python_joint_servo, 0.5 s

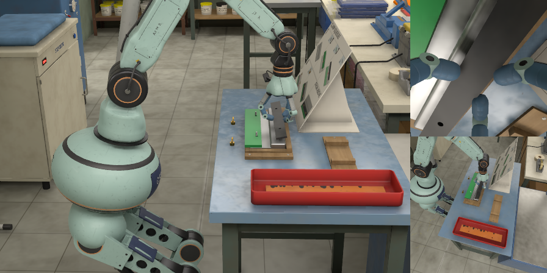R joints -9 14 109 -2 46 10, 421 73 48, -2 0 -100, 100 1 -2, 35, tips 0 -29 133, 20 13 130, -20 13 130. Torso joints 149. Base. Camera 305 -1723 758, -6 92 -39, 100 6 -2
arm.servo_j([-0.165, 0.249, 1.908, -0.039, 0.804, 0.175])
arm.gripper.move(0.035)
arm.move_thumb(0.000, -0.029, 0.133)
arm.move_index(0.020, 0.013, 0.130)
arm.move_middle(-0.020, 0.013, 0.130)
torso.move(0.149)
base.move(0.000, 0.000, 0.000)

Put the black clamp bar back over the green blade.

arm.servo_j([-0.184, 0.151, 2.049, -0.038, 0.768, 0.202])
arm.gripper.move(0.018)
arm.move_thumb(0.000, -0.021, 0.130)
arm.move_index(0.016, 0.009, 0.129)
arm.move_middle(-0.016, 0.009, 0.129)
